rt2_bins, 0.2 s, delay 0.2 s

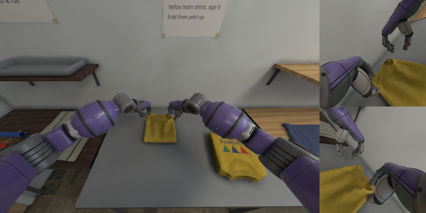R 614 -78 133, 13 6 -99, 89 44 14, 32, tips 15 23 124, 21 70 125, 4 70 125, -12 71 122. L 616 75 133, 13 -6 -99, -89 44 -14, 31, tips 15 -24 125, 21 -70 125, 4 -70 125, -12 -70 122. Base. Head 0 40. Camera 164 0 582, 77 0 -64, 0 -100 0

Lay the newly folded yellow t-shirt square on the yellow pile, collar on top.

0 112 126 125 128 127 130 171 128 128 128 128 128 128 128 128 128 128 128 128 112 130 125 128 127 125 172 128 128 128 128 128 128 128 128 128 128 128 128 128 128 128 128 128
